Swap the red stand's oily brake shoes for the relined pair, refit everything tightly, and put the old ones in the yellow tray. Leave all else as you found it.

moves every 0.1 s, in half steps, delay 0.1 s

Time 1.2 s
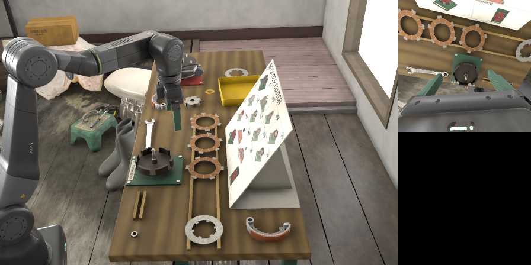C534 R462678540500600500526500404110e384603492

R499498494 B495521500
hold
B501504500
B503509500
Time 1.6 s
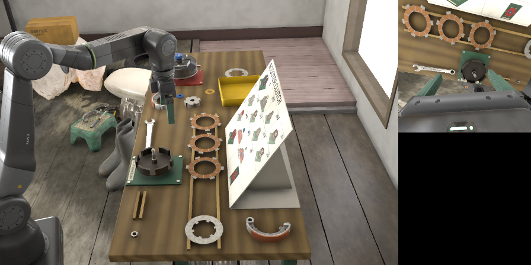C534 R460678545500600500526500404110e381603497

B505518500
B507526500
B509532500
B511538500
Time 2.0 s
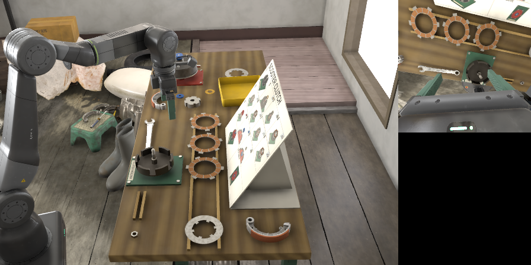C534 R460678555500600500526500404110e382603508

B513543500
B515549500
B516554500
B517558500
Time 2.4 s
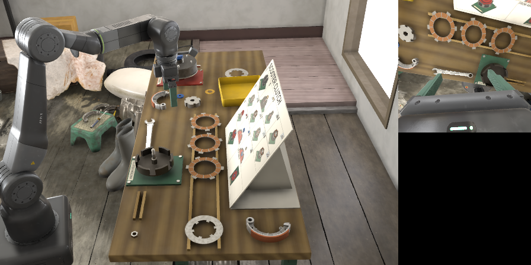C534 R460678576500600500526500404110e382603529

B518562500
B519565500
B520567499
B520569499
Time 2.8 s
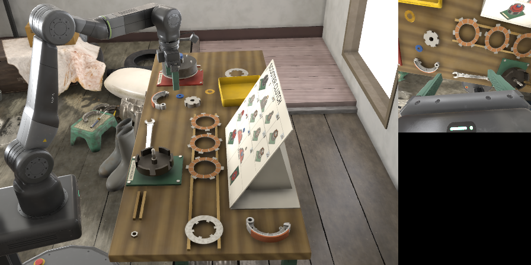C534 R461678605500600500526500403110e383603558

B520570500
B520570500
B521570500
B521569500
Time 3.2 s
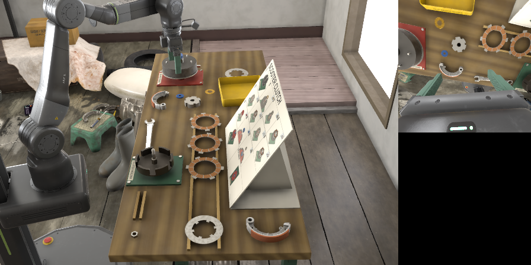C534 R462678636500600500526500403110e383603589

B520567500
B518564500
B517561500
B517557500
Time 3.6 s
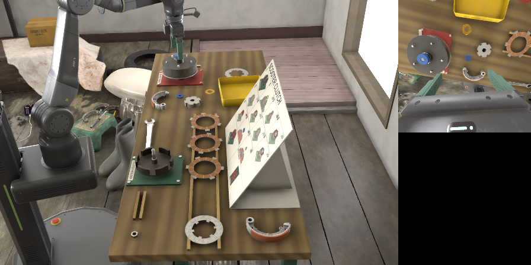C534 R462678665500600500526500403110e384603618

B516552499
B514547499
B512542500
B510536500
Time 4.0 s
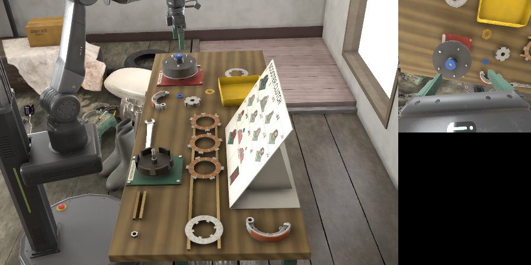C534 R463678685500600500526500403110e385603635

B509529500
B507522500
B505516500
B502509500
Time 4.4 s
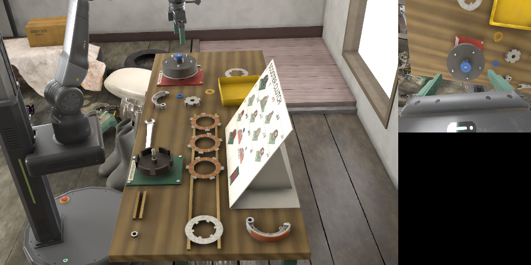C534 R463678697500600500526500403110e385603650

hold
hold
hold
hold
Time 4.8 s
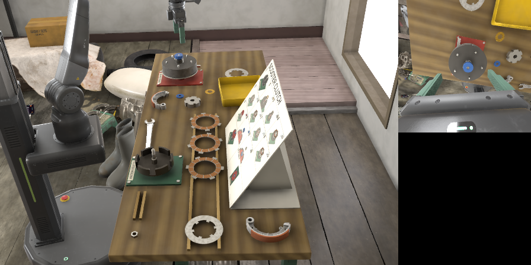C534 R463678698500600500526500403110e385603651

hold
hold
R496500493500514500460
R494500488500532500460
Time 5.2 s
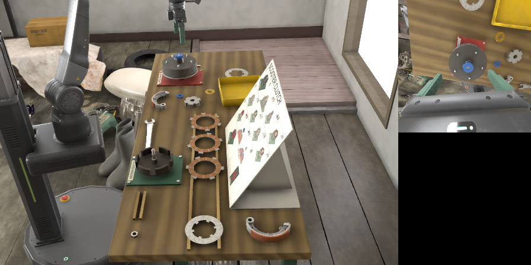C534 R463678698500600500522500403110e385603651

R491502487500560500460
R492502488500584500500
R494506492500598500463
R495510491500604500500
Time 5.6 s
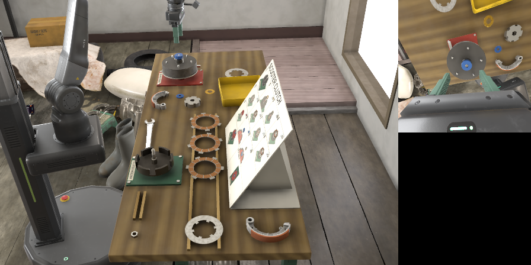C534 R462679696500600500467500406070e384602650

R496512493500608500500
R496510493499608498500
R495510496499608498500
R496512497502608499500
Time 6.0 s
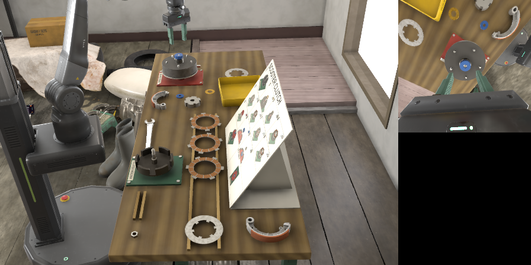C534 R461682695500600499409500458054e383602649

R498512496502608499500
R497512495500606500500
R496512497500598500500
R496512497500586500500
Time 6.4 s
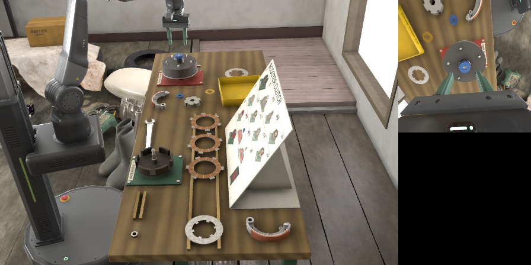C534 R461685694500600500406500533054e383602649

R498512496500560500500
R499512498500532500500
R499506498500514500500
hold
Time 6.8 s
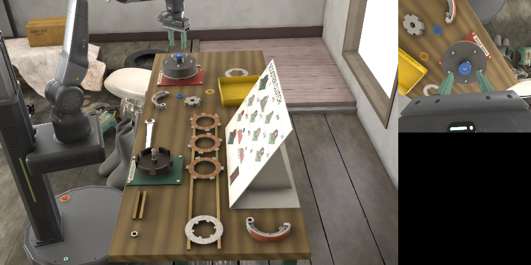C534 R461688694500600500420500559054e384603650

hold
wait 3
R496498497
hold
R496498497
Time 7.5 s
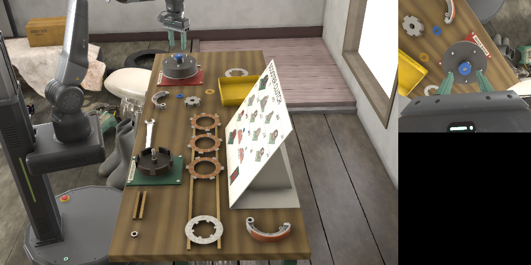C534 R461687694500600500420500560054e384602650

hold
hold
R499512498
R500528500
R500540500
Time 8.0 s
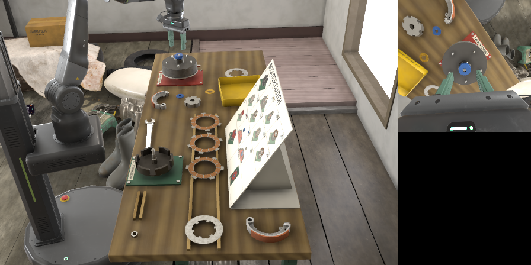C534 R461689694500600500420500560054e385603650

R500542500
R499538498
R499530498
R496518497
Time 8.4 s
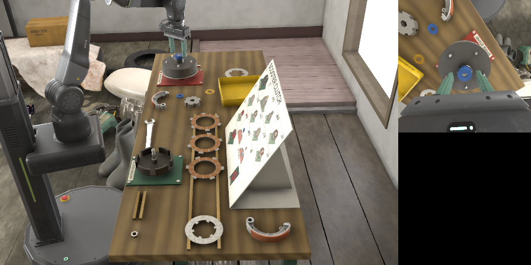C534 R461697694500600500420500560054e386604652

hold
hold
hold
R499498498500500500460
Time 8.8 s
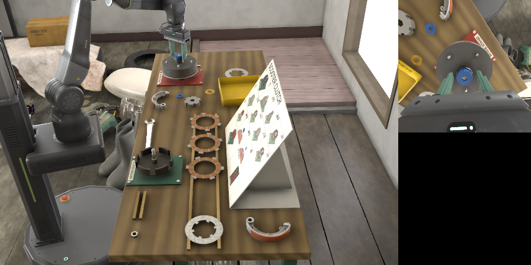C534 R461700694499600500420500560054e387604652

R499498498500500500460
R499498498500500500460
hold
R499498498501500497460
R499498498501500497490
R499498498500492500490
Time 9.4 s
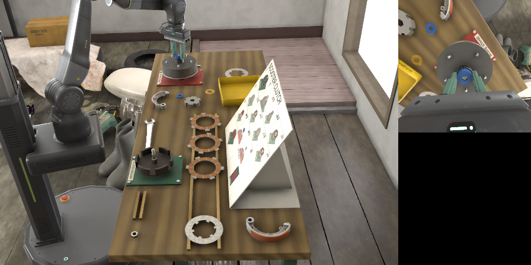C534 R461700694500600500420500560035e387604652

R499498498500454500490
R499498498500412500500
R499498498500390500500
R497498499500388500500
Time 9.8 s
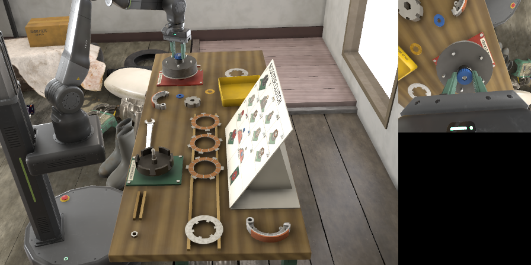C534 R461700694500600500402500520035e387604652

R497498499500388500500
R497498499500386500500
R497498499500386500500
R497498499500388500500
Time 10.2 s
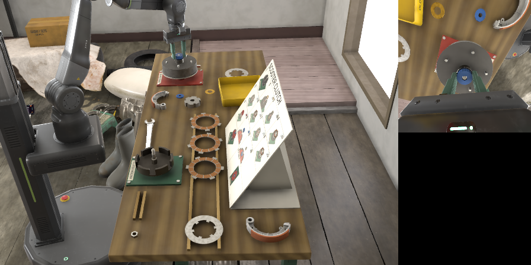C534 R461699694500600500419500441035e387604652

R496498497500388500500
R496498497500386500500
R496498497500386500500
R496500497500388500500
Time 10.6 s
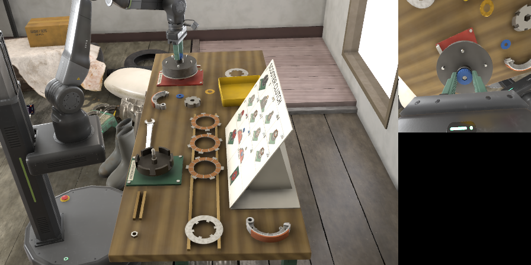C534 R461699694500600500489500401035e387604652

R496500497500388500500
R496500497500388500500
R496500497500386500500
R496500497500386500500
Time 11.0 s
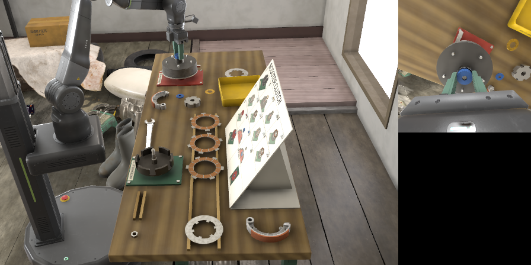C534 R461699695500600500566500425035e387604652

R495500496500388500500
R495500496500388500500
R497500495500388500500
R497500495500386500500
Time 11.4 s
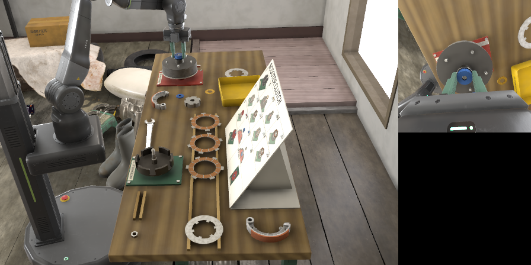C534 R461699695500600500600500499035e387604652

R498500496500386500500
R498500496500388500500
R498500496500388500500
R498500496500388500500
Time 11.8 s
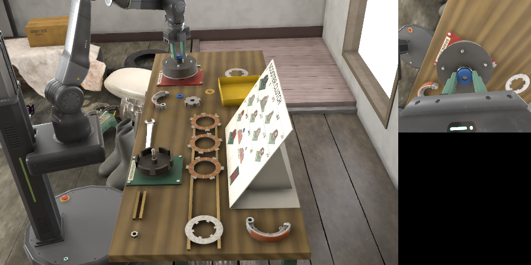C534 R461699695500600500568500573035e387604652

R498500496500388500500
R498500496500386500500
R498500496500386500500
R498500496500394500500
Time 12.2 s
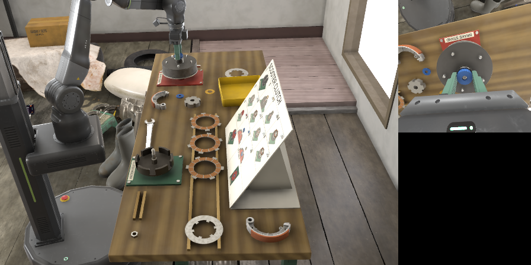C534 R461699694500600500492500600035e387604652

R499500498500434500500
R499500498500476500500
hold
hold
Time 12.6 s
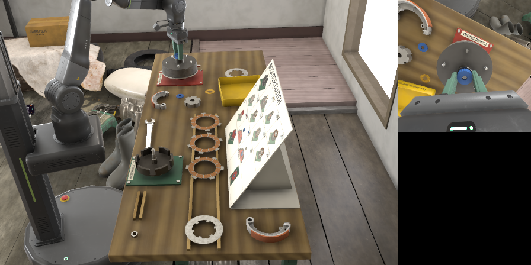C534 R461699694500600500454500589035e387604652

R499502498500500500513
hold
hold
hold
R499498498500502500500
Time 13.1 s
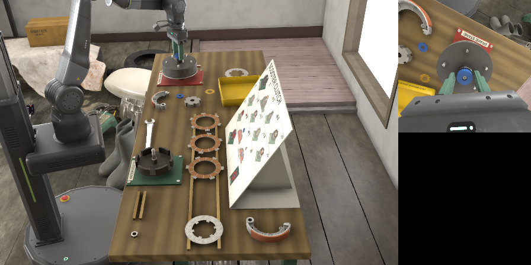C534 R461700694500600500454500589048e387604652

R499496498499516498500
R499494498499534498500
R499494498500566500500
R499496498502594499500
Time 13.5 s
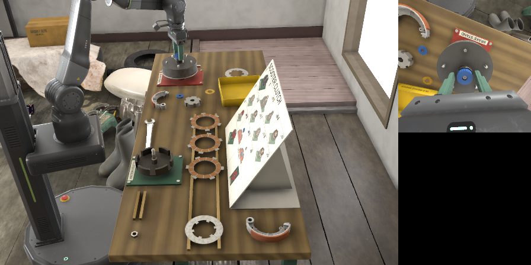C534 R461699694500600500470500595048e387604652

R499500498502608499500
R497498499500610500500
R497498499500610500500
R499498498500610500500
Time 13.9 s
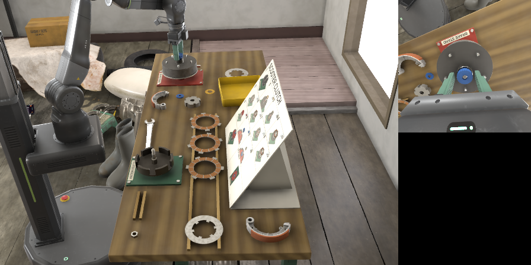C534 R461699694500600500547500588048e387604652

R499498498500610500500
R499500498500610500500
R497500499500610500500
R497498499500610500500
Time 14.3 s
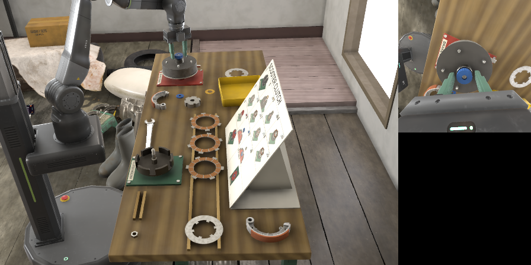C534 R461699694500600500596500527048e387604652

R499498498500610500500
R499498498500610500500
R498498496500610500500
R498498496502610499500
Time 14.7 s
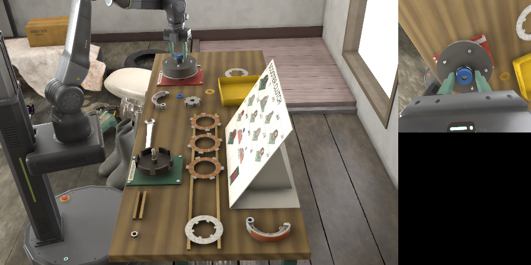C534 R461699694500600500586500448048e387604652

R499498498502610499500
R497498499500610500500
R497500499500610500500
R499498498500610500500
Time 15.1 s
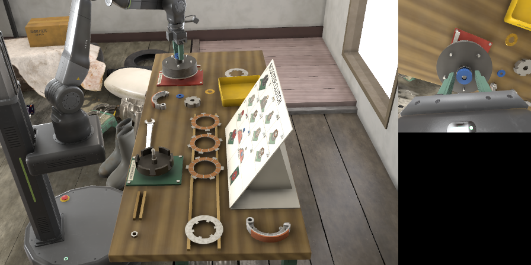C534 R461699694500600500521500402048e387604652

R499498498500610500500
R499498498500610500500
R497498499500610500500
R497498499502610499500
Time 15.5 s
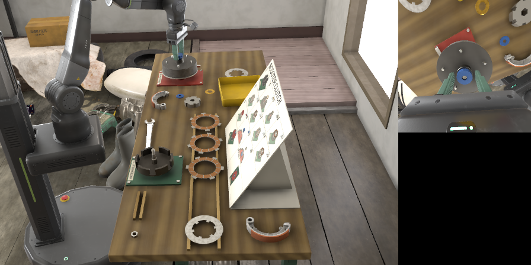C534 R461699694500600500452500412048e387604652

R499500498502610499500
R498498496500610500500
R499498498500610500500
R497498499500610500500
